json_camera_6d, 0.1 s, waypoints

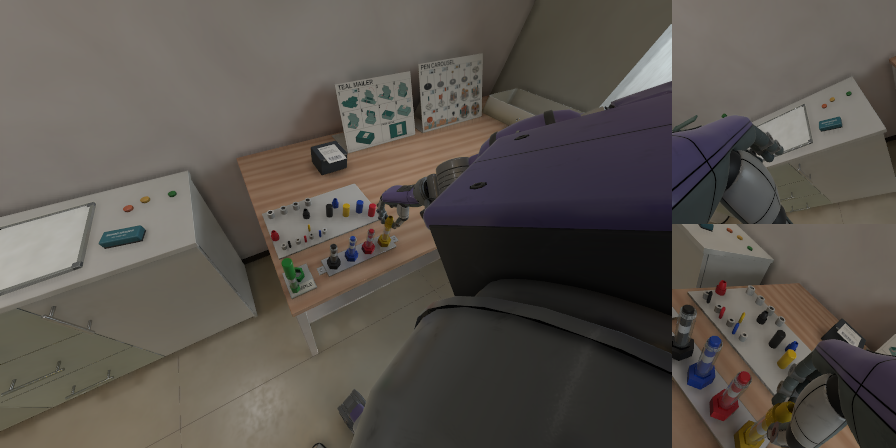R 150 -7 624, 0 64 76, -71 -54 45, 16, tips 15 31 124, 23 62 126, 6 62 124, -11 43 56. L -468 71 112, 0 64 77, 71 54 -45, 96, tips 15 12 123, 21 -106 124, 4 -106 125, -13 -107 122. Base. Head -45 50. Camera 577, 0 -64 -77
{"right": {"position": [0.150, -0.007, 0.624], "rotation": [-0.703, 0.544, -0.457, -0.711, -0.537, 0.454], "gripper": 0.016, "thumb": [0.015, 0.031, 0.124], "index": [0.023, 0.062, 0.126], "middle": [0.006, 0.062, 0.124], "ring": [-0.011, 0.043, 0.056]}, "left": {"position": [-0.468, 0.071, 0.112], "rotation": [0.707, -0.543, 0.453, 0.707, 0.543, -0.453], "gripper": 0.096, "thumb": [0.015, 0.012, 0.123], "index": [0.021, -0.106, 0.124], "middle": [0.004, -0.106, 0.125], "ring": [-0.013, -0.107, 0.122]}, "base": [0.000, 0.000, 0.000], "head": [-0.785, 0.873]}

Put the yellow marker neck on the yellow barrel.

{"right": {"position": [0.150, -0.008, 0.624], "rotation": [-0.728, 0.525, -0.441, -0.686, -0.556, 0.470], "gripper": 0.001, "thumb": [0.018, 0.061, 0.112], "index": [0.021, 0.044, 0.119], "middle": [0.005, 0.049, 0.118], "ring": [-0.010, 0.043, 0.056]}, "left": {"position": [-0.468, 0.072, 0.111], "rotation": [0.707, -0.542, 0.454, 0.707, 0.542, -0.455], "gripper": 0.096, "thumb": [0.015, 0.012, 0.123], "index": [0.021, -0.106, 0.124], "middle": [0.004, -0.106, 0.125], "ring": [-0.013, -0.107, 0.122]}, "base": [0.000, 0.000, 0.000], "head": [-0.780, 0.872]}
